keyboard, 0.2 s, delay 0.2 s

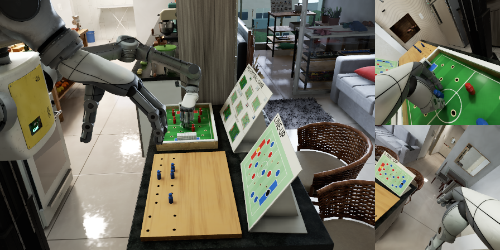R -121 247 471, 0 100 0, 100 0 0, 104, tips 9 -10 133, 25 112 135, 7 113 135, -11 113 131. L -35 690 1382, 0 100 0, 25 0 97, 22, tips 15 -31 135, 26 -70 136, 6 -70 135, -10 -44 69. Base. Camera 730, -2 45 89, 100 5 0

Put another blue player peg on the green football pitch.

L> a1 r26 s5 e1
